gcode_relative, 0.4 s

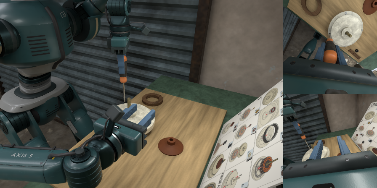R 541 -91 1022, -1 100 0, 100 1 0, 44. L 349 96 1035, 1 0 -100, 45 -89 0, 29. Base. Camera 760 -464 1318, -44 75 -49, 86 51 0

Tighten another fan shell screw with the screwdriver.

T2 G91 G1 X0.5 Y1.7 Z-0.1 A0.4 B0.3 C-49.6 S0.0
